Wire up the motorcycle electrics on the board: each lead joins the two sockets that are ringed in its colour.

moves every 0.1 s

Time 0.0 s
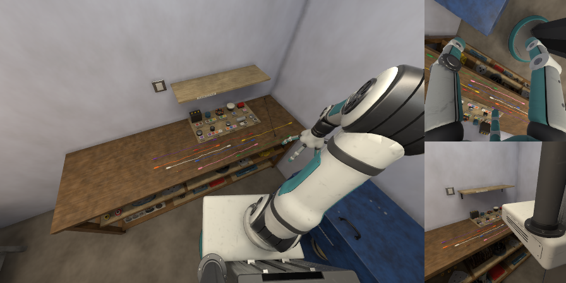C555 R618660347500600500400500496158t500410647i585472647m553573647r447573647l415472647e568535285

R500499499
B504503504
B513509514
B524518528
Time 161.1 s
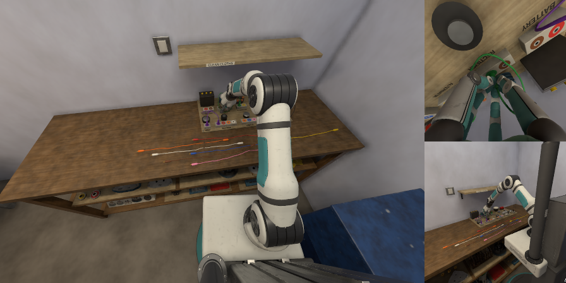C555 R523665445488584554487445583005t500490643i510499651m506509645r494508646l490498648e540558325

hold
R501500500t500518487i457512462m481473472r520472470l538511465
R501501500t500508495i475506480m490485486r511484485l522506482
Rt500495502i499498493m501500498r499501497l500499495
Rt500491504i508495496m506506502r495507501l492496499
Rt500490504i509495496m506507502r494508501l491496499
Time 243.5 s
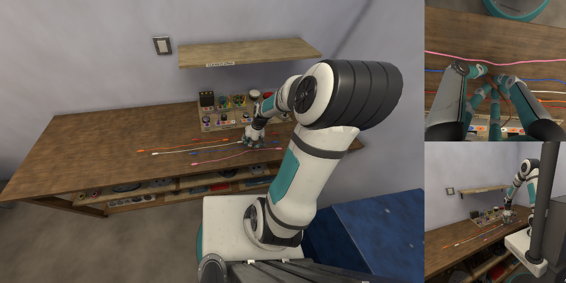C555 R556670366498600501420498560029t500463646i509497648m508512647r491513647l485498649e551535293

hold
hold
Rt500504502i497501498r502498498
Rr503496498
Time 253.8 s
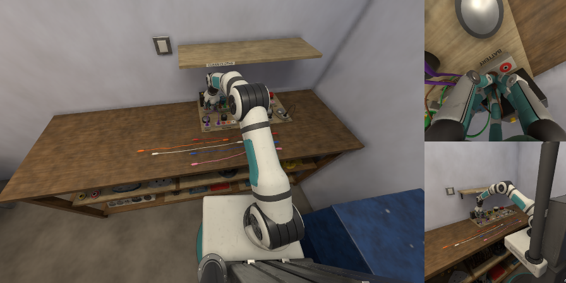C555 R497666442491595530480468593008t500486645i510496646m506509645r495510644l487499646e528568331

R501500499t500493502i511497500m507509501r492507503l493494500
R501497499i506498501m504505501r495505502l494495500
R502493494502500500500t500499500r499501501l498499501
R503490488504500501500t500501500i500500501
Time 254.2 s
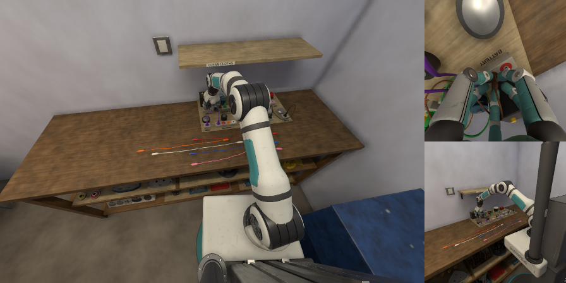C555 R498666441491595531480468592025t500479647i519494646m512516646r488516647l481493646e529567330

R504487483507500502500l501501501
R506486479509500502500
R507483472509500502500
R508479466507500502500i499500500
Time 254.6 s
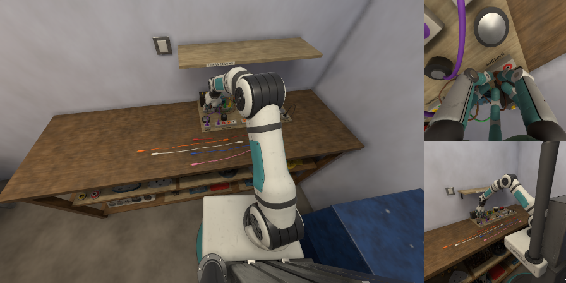C555 R499660432489590542481456588023t500480647i519494647m512516646r488516647l481494647e531554319

R509475460504499501500
R510472456
R511470454
R514471454499500499500
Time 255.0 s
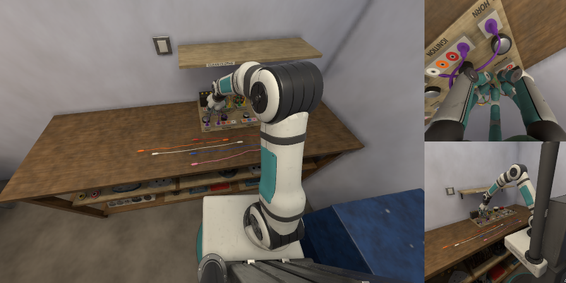C555 R504648414487588546481452586023t500481647i519494647m512516646r489516647l481494647e536540302

R524477459499498497500
R535483467498494494500
R545492479497490491500
R549499489496487489500
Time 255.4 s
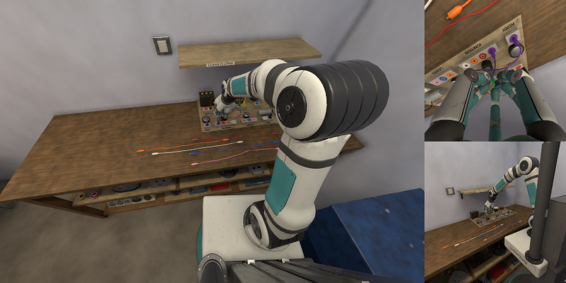C555 R515641401490589544473455585023t500481647i519494647m512516646r489516647l481494647e542533288

R547503494495486488500
R543503495495485489500
R540503496495484490500
R538503496495484490500
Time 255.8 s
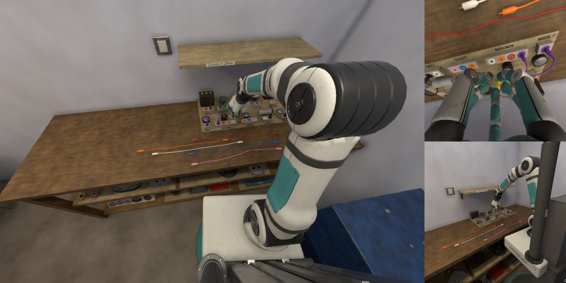C555 R536643399496593536445468577023t500481647i519494647m512516646r489516647l481494647e546533288

R536502496495484490500
R535502496495484491500
R534502495495483493500
R534502495494483493500
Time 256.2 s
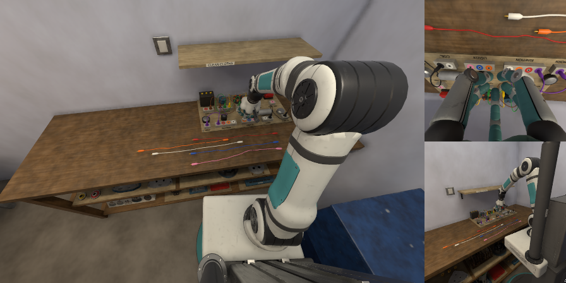C555 R551644397500596528424481563023t500481647i519494647m512516646r489516647l481494647e549534290

R534502496494483494500
R534503496495482494500
R535503496495482495500
R535502495494482495500
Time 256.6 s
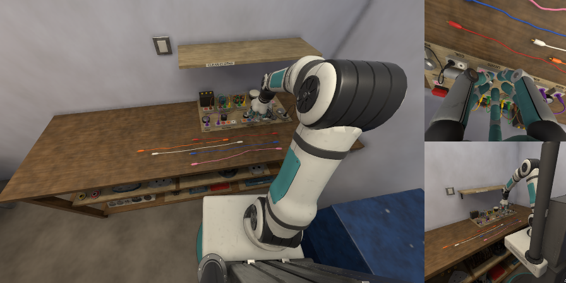C555 R564645396502598522411492544023t500481647i519494647m512516646r489516647l481494647e552535293

R536502495494482496500
R538503495495482497500
R541503495495482497500
R543504495495481498500
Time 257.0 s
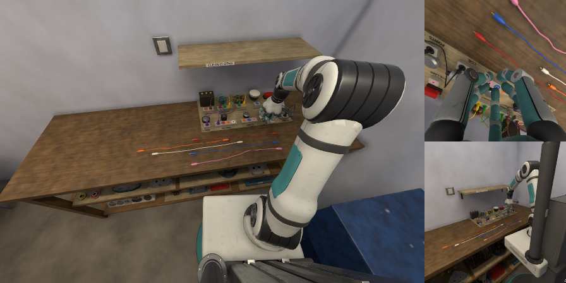C555 R582647394502599513401500516023t500481647i518494647m512516646r489516647l481494647e558538298

R546508495494482499500
R546514494494483500500
R534522496494485501500
R519528497494488502500
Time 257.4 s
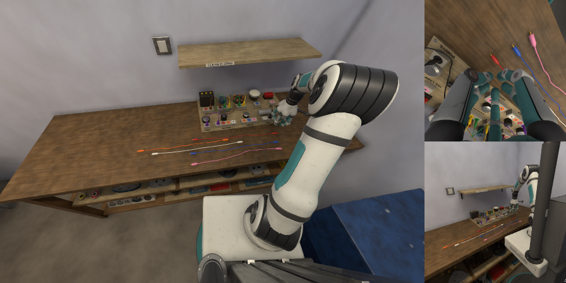C555 R599652392500600506400500493023t500481647i518494647m512516646r489516647l481494647e566543305

R507528499495492501500
R502522499
R499512499500499500500
R499503499500500500500
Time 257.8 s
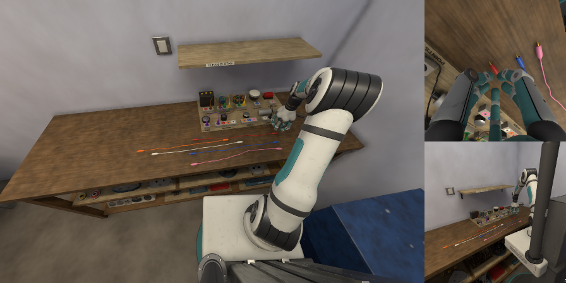C555 R602663391498600499402497483023t500481647i518494647m512516646r489516647l482494647e569548311

hold
hold
R500499499
hold
Rt500488500i503500500m501502501r498502500l497499500
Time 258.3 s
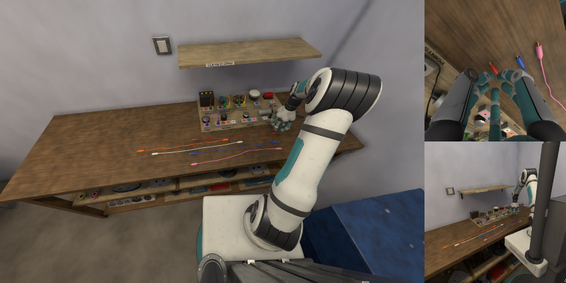C555 R601663391498600499401497483023t500480647i519494647m512516646r489516647l481494647e569548311

Rt500488500
Rt500487500
Rt500491500m501501500
Rr500501500
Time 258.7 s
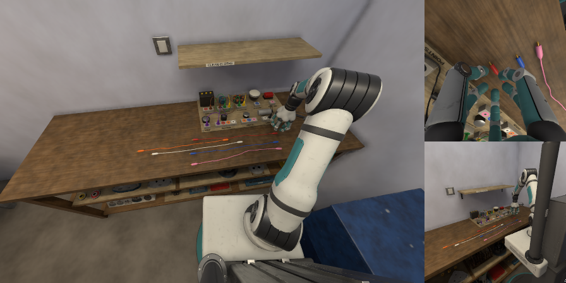C555 R602663391498600499401497483036t500465647i521494647m513518647r487518647l479493647e569548311

hold
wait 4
Ri496501500l504501500
hold
hold
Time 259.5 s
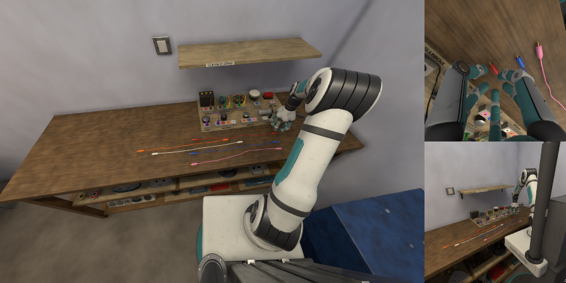C555 R601663391498600499401497483038t500463647i519494647m513518647r487518647l481494647e569548311

hold
hold
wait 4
R498505499500501500500
R496512499500502500500
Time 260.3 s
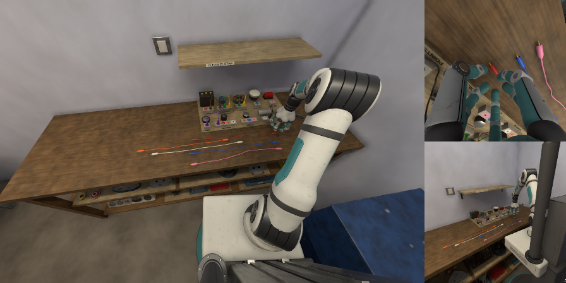C555 R601664391498600499401498484038t500463647i517495647m513518647r487518647l482494647e569548311

R495516499500503500500
R496516499500503500500
R497515500
R498514500501501500500
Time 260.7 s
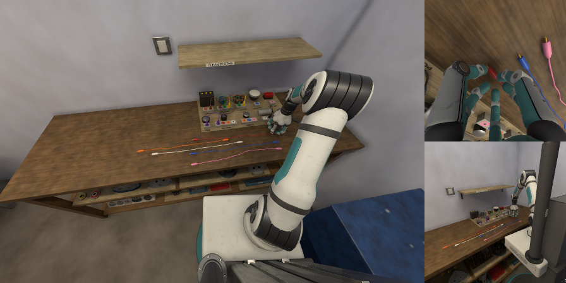C555 R599672392498600499401498487038t500463647i517495647m513518647r487518647l482494647e569551314

R499512499
R500509498
R501506499
R500505499
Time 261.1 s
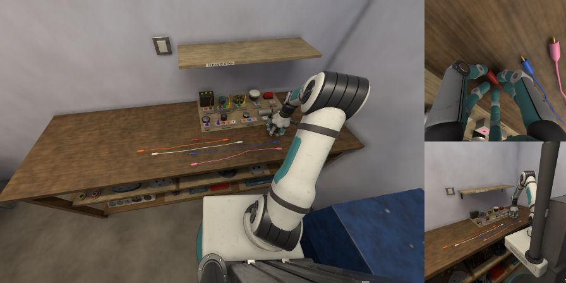C555 R599676391498600500401498488038t500463647i517495647m513518647r487518647l482494647e570552315

R500504499
R500503499
Rt500500499
Rt500501499
Rt500501499
hold
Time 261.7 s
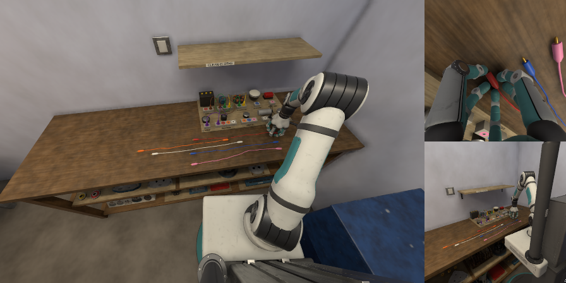C555 R599677391498600500401498488038t500464646i517495647m513518647r487518647l482494647e570553316

Rt500501500
Rt500501500
R499499499
Rt500501501
Rt500500501
hold
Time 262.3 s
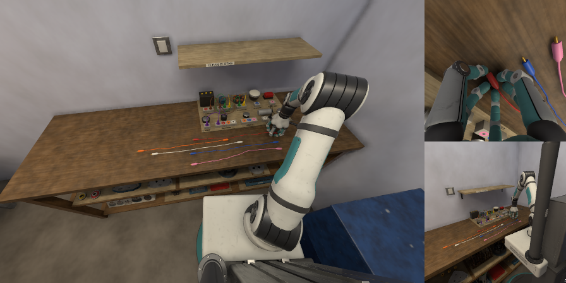C555 R599677391498600500401498488038t500464647i517495647m513518647r487518647l482494647e570553316

Rt500498501
hold
Rt500497500i496501500m498497500r502497500l503501500
Rt500497499
Rt500498498m498497500r502497500l503501500
Rt500500499i496501500m498497500r502497500l503501500
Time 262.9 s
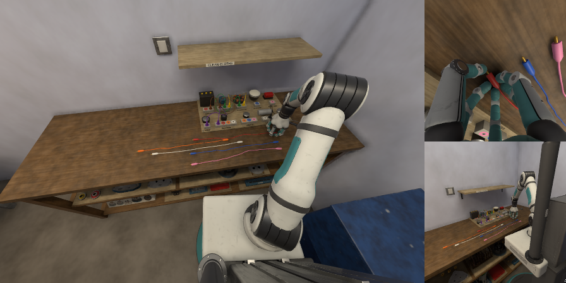C555 R599677391498600500401498488035t500461646i514496647m511516647r489515647l485495647e570553316

Rt500501500i496501500m498497500r502497500l503501500
Rt500502501m498497500r502497500l503501500
Ri496501500m498497500l503501500
Rt500504501r502497499l503501500
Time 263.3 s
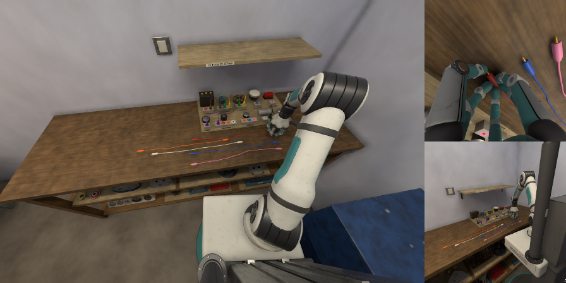C555 R599677391498600500401498488030t500463647i512496648m509512647r490514648l487496648e570553316

Rt500505500r504495498l503501500
Rt500506500i496501499l503501500
Rt500506498i494501498r505495497l504501499
R499501499t500505497i493500497l504501499
Rt500501498i491500496m499499499l505501498
R499499499
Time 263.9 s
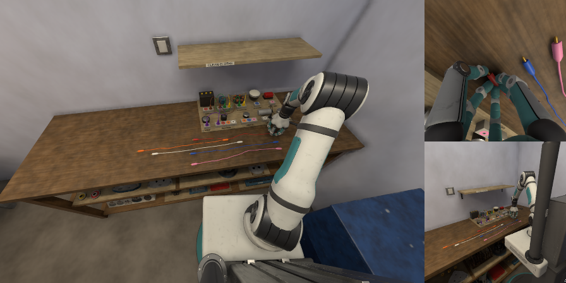C555 R599677392498600500401498488026t500466646i512497649m509512647r492511647l489497649e570553316

R499497499
R500493499t500497501i494501497r499502500l506502497
R500489499i493502497r498503501l507503496
R500487499i495503497r497502501l507503496
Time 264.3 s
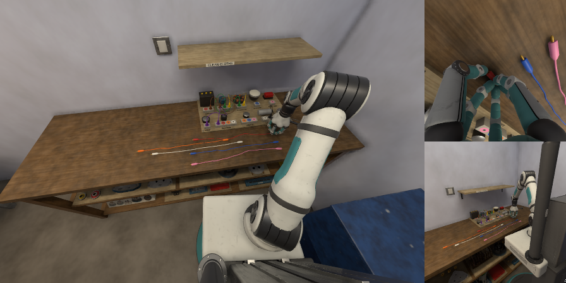C555 R599675391498600500401498488026t500464646i507496647m508511647r493511646l492497647e570552315

R500486499i499502499r499500500l502501499
R500489499t500501500i500501499l500500499
R500494499i501500500l499500500
hold
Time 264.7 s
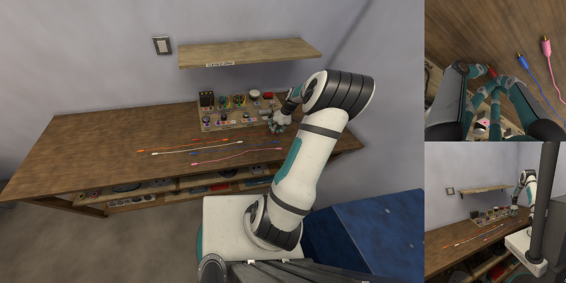C555 R599670391498600500401498488028t500463647i507497647m508512647r491512647l493498646e569550313

hold
Rt500505501
Rt500504502
Rt500504502
Rt500505501
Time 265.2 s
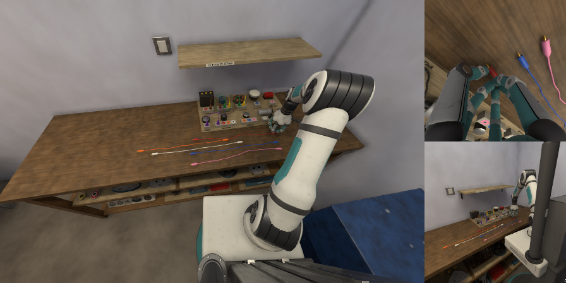C555 R599670391498600500401498488025t500467648i508497647m508512647r491512647l492498646e569550313

Rt500507500
Rt500508499
Rt500509499
Rt500508498
